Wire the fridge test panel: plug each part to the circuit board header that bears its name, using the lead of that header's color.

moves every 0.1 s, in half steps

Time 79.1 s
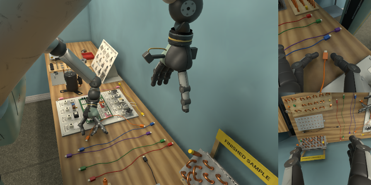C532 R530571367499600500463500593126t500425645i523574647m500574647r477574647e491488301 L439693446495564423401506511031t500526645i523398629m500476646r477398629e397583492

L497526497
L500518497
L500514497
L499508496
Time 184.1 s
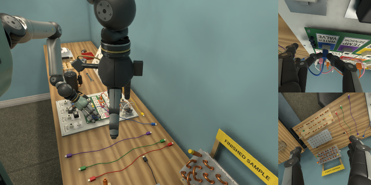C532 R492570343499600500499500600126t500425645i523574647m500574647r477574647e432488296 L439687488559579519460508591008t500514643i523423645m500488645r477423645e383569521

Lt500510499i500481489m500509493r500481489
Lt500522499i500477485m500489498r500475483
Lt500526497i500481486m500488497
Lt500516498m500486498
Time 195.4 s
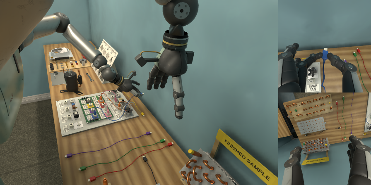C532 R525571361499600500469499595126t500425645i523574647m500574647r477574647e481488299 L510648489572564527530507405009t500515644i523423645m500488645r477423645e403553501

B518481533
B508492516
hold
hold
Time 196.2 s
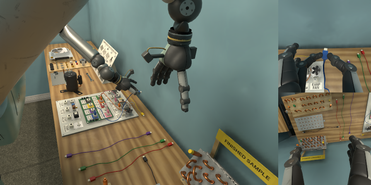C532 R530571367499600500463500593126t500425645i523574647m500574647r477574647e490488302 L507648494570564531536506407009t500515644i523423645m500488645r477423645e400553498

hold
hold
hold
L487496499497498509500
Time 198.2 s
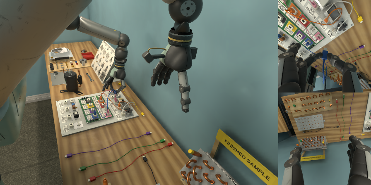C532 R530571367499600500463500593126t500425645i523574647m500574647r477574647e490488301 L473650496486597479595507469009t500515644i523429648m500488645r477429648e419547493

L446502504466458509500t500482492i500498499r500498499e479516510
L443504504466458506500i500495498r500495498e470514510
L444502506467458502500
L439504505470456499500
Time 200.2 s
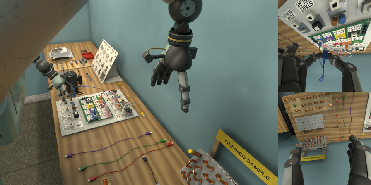C532 R530571367499600500463500593126t500425645i523574647m500574647r477574647e491488302 L403662500565576495502504600009t500515644i523423645m500488645r477423645e321548470

L434526500500448500500e445522433
L435532498501448499500
L436538500503450500500
L445544499500462500500
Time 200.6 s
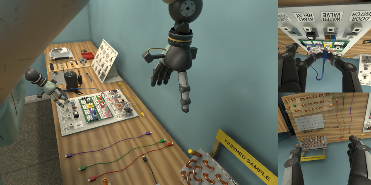C532 R530571367499600500463500593126t500425645i523574647m500574647r477574647e490489302 L389670500563575520466503594009t500515644i523423645m500488645r477423646e310554456

L453548502500478500500e477560444
L470540502501490501500e479570438
L487530499e488562449
L496518496e497538475
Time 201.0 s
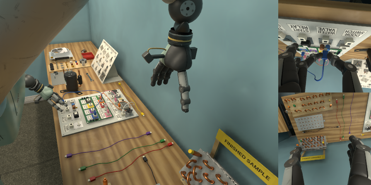C532 R530571367499600500463500593126t500425645i523574647m500574647r477574647e491488302 L384679501561575525459503591009t500515644i523423645m500488645r477423646e306566444

L497510497e500520489
L497504497
hold
hold
L499498499
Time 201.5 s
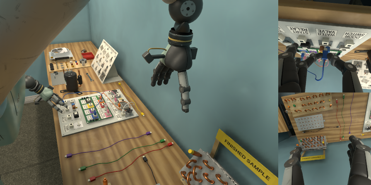C532 R530571367499600500463500593126t500425645i523574647m500574647r477574647e491488302 L384680501560576525459503591009t500515644i523423645m500488645r477423646e306569443

hold
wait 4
L500508497496502507500
L503518497490502513500e513504530
L511522500489502514500e517512534
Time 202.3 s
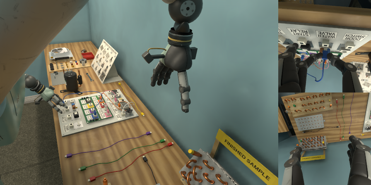C532 R530571367499600500463500593126t500425645i523574647m500574647r477574647e491488302 L384682501557579522460504591009t500515644i523423645m500488645r477423646e308569446

L516518504492502514500e519514532
L518510507e516514524
L518502507499500504500e512514514
L511500503e506512506
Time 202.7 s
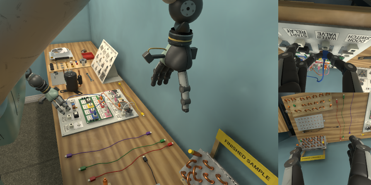C532 R530571367499600500463500593126t500425645i523574647m500574647r477574647e491488302 L388685502552584518460505592009t500515644i523423645m500488645r477423646e311572451

L504500499e503510500
L500502497e501514493
L499504499e501518490
L499506499e501518490
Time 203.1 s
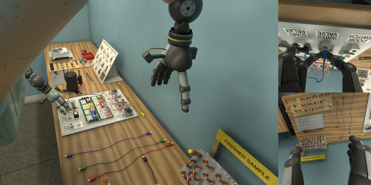C532 R530571367499600500463500593126t500425645i523574647m500574647r477574647e491488302 L389686502551584518460505592009t500515644i523423645m500488645r477423646e311575449

L499504499e501518490
L497506497501500496500e500522483
L497510497501500493500t500476488m500536476e500528477
L494512497501500490500t500472485m500541471r500499500e501532473
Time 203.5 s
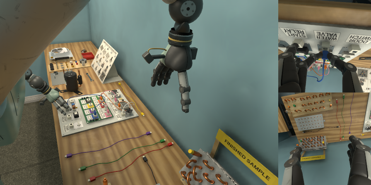C532 R530571367499600500463500593126t500425645i523574647m500574647r477574647e491488302 L389687503553583518460505592009t500515644i523423645m500488645r477423646e311579446

L491516497500500486500t500469481m500545464e502536472
L493520499498500487500t500465478m500549458e505532480
L497522500498500493500t500463474m500552451e508528489
L499524501t500461471m500553449r500500499e510526493
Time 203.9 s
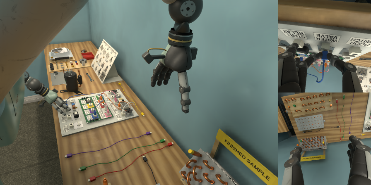C532 R530571367499600500463500593126t500425645i523574647m500574647r477574647e491488302 L388688502561577518461509592008t500514643i523423645m500488645r477422645e311585441

L499526499e510526493
L500522500t500462472e508520497
L499518499497498500500e506512500
hold
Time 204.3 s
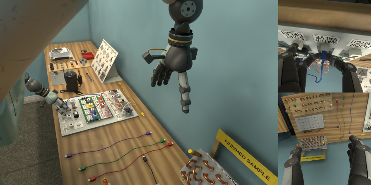C532 R530571367499600500463500593126t500425645i523574647m500574647r477574647e491488302 L388690503562577518461509592008t500512641i523423645m500486645r477422645e312587440

hold
hold
L497506497500500503500
L499498496501500504500e494484506
L499496496e496482510
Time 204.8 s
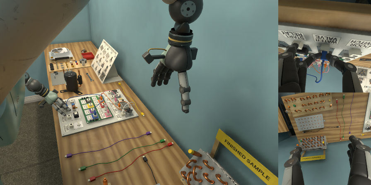C532 R530571367499600500463500593126t500425645i523574647m500574647r477574647e491488302 L388689503561577518461509592008t500512641i523423645m500486645r477422644e311586440

Le497488509
hold
Lt500467478i500502501m500551456r500502501
Lt500471483i500506502m500547465r500506503
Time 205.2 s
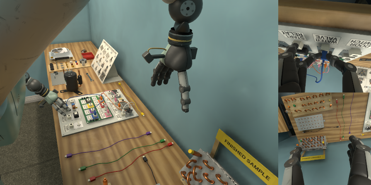C532 R530571367499600500463500593126t500425645i523574647m500574647r477574647e491488302 L388689503561577518461509592008t500512642i523423645m500487645r477422645e311584441

Lt500475487m500541473
Lt500480491i500505502m500534480r500506502
Lt500482492i500499500m500531483r500501500
L499498499t500499498i500491497m500511495r500492497
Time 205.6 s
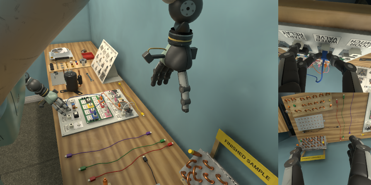C532 R530571367499600500463500593126t500425645i523574647m500574647r477574647e491488302 L388689502560577519461509592009t500514643i523427647m500487646r477428647e311584441

Lt500515499i500479489m500486499r500479490
Lt500521498i500474484m500488497r500474484
Lt500523498i500477484m500488497r500477484
Lt500507501m500491500
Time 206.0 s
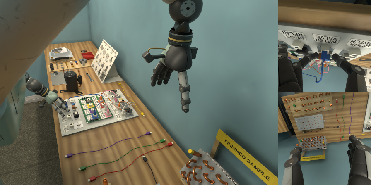C532 R530571367499600500463500593126t500425645i523574647m500574647r477574647e491488302 L388689503560577519461508592036t500530642i523403633m500476643r477404634e311584441

Lt500497503m500497503
Lt500492503m500501503
Lm500503502
Lm500503501
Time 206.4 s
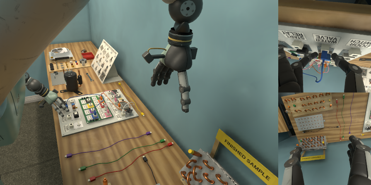C532 R530571367499600500463500593126t500425645i523574647m500574647r477574647e491488302 L388689502560577519461508592035t500527644i523397628m500474646r477397628e311584441

hold
hold
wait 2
L489474492i500501501m500502499r500501501e489464509
L477450483t500494499i500503503m500511497r500504503e478426514
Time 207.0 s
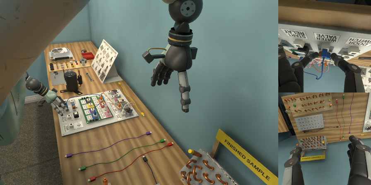C532 R530571367499600500463500593126t500425645i523574647m500574647r477574647e491488302 L387687502560577519461508592032t500526644i523397628m500476646r477397628e310581442

L474430469499500501500t500499500i500501501m500503499r500501501e473396516
L478420456496502507500t500500501m500498501e481378523
L491424444488504524500t500502501e499370544
L503434436479504541500
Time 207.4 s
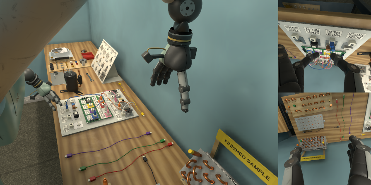C532 R529570367499600500463500593126t500425645i523574647m500574647r477574647e491488302 L382670492550586513461509592030t500525645i523398630m500477646r477398629e306556447

L512452439477504550500
L516462443475506554500
L519470443475506554500e575478606
L519476443475506554500e594504613
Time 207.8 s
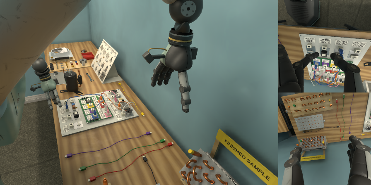C532 R530571367499600500463500593126t500425645i523574647m500574647r477574647e491488302 L385663481519598497460511591030t500525645i523398630m500477647r477398629e317543466

L520478445477504556500e616524619
L523482444478504557500
L529486442478506557500
L532490439477506556500
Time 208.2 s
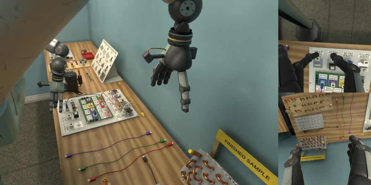C532 R530571367499600500463500593126t500425645i523574647m500574647r477574647e491488302 L391659467475594479460510591030t500525645i523398630m500477647r477398629e345550489

L539492434478504554500
L543496424480506553500e704544545
L548502413482506547500e714526521
L555504409488508538500e708514496
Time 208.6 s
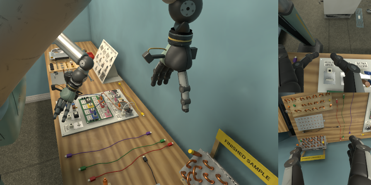C532 R530571367499600500463500593126t500425645i523574647m500574647r477574647e490488302 L400659450442575468460508591031t500525645i523398630m500477647r477398629e386559499

L555512400493508524500e669526475
L556520399497506509500e631532466
L555530400500504500500
L554540407500506497500
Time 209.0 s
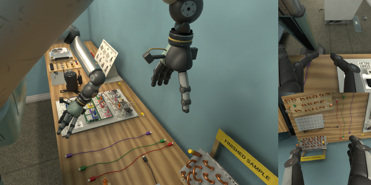C532 R530571367499600500463500593126t500425645i523574647m500574647r477574647e491488301 L413665429435571471464506593031t500525645i523398630m500477647r477398629e417565492

L552550414499506499500
L550558423499504499500
L540562439
L526560459501502499500
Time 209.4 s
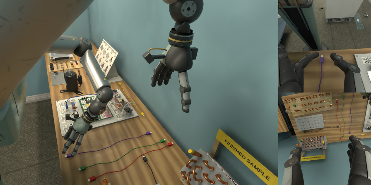C532 R530571367499600500463500593126t500425645i523574647m500574647r477574647e490488302 L422676416435570472467507594031t500525645i523398630m500477647r477398629e434577480

L512548476
L504532490
L499518499
L497512500
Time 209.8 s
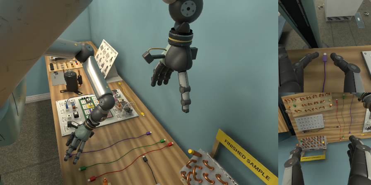C532 R530571367499600500463500593126t500425645i523574647m500574647r477574647e490488301 L424684412435571473468506594031t500525645i523398630m500477647r477398629e437583474

L499506499
hold
hold
hold
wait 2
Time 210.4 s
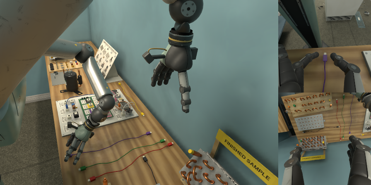C532 R530571367499600500463500593126t500425645i523574647m500574647r477574647e490488302 L424685412435571473468506594031t500525645i523398630m500477647r477398629e437583474

hold
L500500500
L499500501
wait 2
L499500499
hold
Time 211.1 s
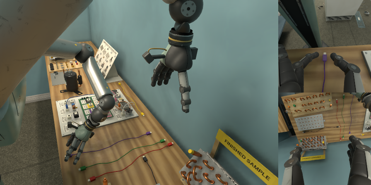C532 R530571367499600500463500593126t500425645i523574647m500574647r477574647e490488302 L424685413435571473468506594031t500525645i523398630m500477647r477398629e437583474

L500506497499504501500t500498500m500502500e517500486
L501520499499512507500t500492498i500501501m500512497r500503502
L503532497497516511500t500498500i500500499m500502500r500499500
L501538496497516511500
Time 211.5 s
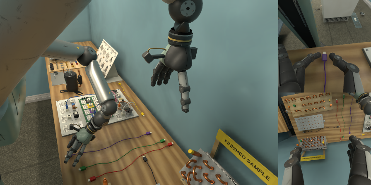C532 R530571367499600500463500593126t500425645i523574647m500574647r477574647e490488302 L424688413431568476473506596022t500522644i523398630m500482645r477399631e443586467

L501536496497512509500t500502501i500498498
L500530497i500498498m500497501
L499524499500502500500
L496520501t500501500i500496496m500499500
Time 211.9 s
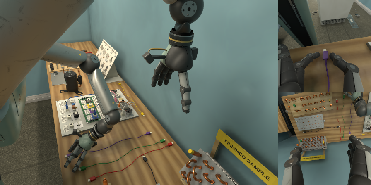C532 R530571367499600500463500593126t500425645i523574647m500574647r477574647e491488301 L425696412426564480480506598026t500523645i523401632m500479647r477398629e447591459

L497512500i500496496
L499506499
hold
hold
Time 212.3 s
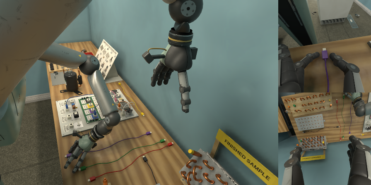C532 R530571367499600500463500593126t500425645i523574647m500574647r477574647e491488302 L425697413426564481480506598027t500523645i523401632m500478647r477398629e447592458

L499506499t500501500
L499508499
L500508497499500499500
Lt500502501
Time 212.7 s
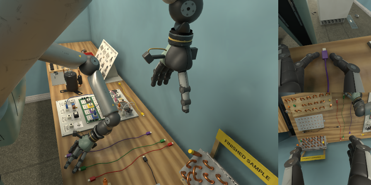C532 R530571367499600500463500593126t500425645i523574647m500574647r477574647e491488302 L425697413425564481480505598027t500523644i523401632m500478647r477398629e447592458

hold
L500508500
Lt500500501i500496497m500502500
L500506500t500497501m500505500
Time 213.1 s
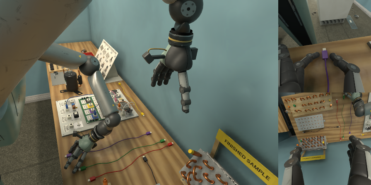C532 R530571367499600500463500593126t500425645i523574647m500574647r477574647e491488302 L425697413425563481480505598026t500523644i523400631m500479647r477398629e447592457

Lt500493501
L500504497t500491500m500505500
Lt500495500m500505500
Lt500494499m500505500
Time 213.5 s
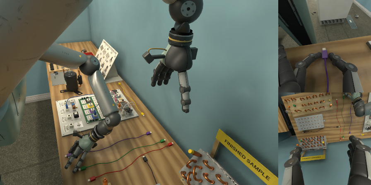C532 R530571367499600500463500593126t500425645i523574647m500574647r477574647e491488302 L425697413425564481480505598016t500519645i523398629m500485647r477398629e447592458

Lt500494498m500506498
Lt500478491i500503503m500528485r500504503
L499506496t500463478i500506505m500546464r500506505
Lt500457470i500506505m500551451r500506505
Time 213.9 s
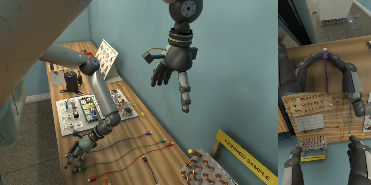C532 R530571367499600500463500593126t500425645i523574647m500574647r477574647e491488302 L425697413425564481480505598009t500516644i523400631m500489645r477400631e447592458

Lt500460472i500506505m500550453r500506505
Lt500461473i500506505m500550454r500506505
Lt500462474i500506505r500507505
Lt500461473i500506504m500551452
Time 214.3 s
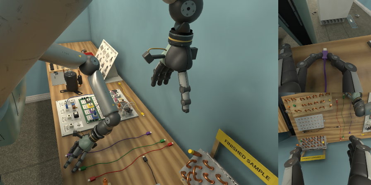C532 R530571367499600500463500593126t500425645i523574647m500574647r477574647e491488302 L425698413425564481480506598008t500515643i523407637m500489645r477404635e447592458

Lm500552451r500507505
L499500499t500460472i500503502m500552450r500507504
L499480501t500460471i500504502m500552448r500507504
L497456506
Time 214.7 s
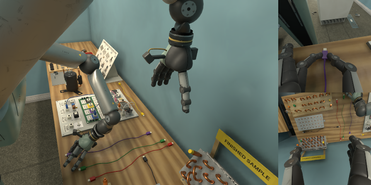C532 R530571367499600500463500593126t500425645i523574647m500574647r477574647e491488302 L425695413426564480480507598008t500515643i523413641m500489645r477411639e446591459

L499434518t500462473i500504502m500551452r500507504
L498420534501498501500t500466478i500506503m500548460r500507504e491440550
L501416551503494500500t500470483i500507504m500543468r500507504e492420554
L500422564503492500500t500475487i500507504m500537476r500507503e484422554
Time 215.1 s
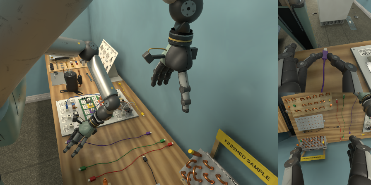C532 R530571367499600500463500593126t500425645i523574647m500574647r477574647e490488301 L425678421427565479477505597008t500515643i523420644m500488645r477418643e444578470

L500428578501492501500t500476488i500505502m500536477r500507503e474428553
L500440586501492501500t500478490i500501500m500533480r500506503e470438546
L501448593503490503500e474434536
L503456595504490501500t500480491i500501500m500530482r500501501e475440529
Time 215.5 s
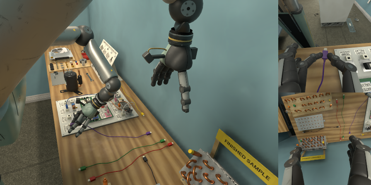C532 R530571367499600500463500593126t500425645i523574647m500574647r477574647e491488301 L426666441428565475470504595009t500515644i523422645m500488645r477425646e437563481

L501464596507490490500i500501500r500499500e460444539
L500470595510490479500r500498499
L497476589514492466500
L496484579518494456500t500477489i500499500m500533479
